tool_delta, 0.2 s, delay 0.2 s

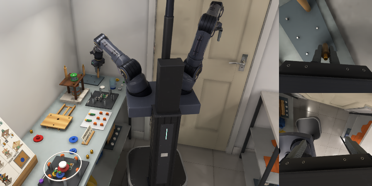R 505 656 1659, 0 100 0, 99 0 11, 110. L -355 1079 1954, -15 98 15, 72 0 69, 19. Base. Camera 1165, 1 56 83, 100 -2 0

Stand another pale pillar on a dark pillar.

R500500500500500500500 L495464433501500493481 B500500500
